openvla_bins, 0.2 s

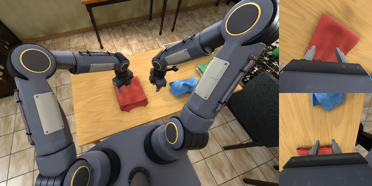R 99 -37 744, 0 47 88, 33 83 -45, 40. L -90 -35 763, 0 47 88, 72 -61 33, 69. Base. Camera 725, 0 -48 -88

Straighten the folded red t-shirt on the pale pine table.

123 131 129 128 128 128 95 123 137 119 129 114 103 148 128 128 128
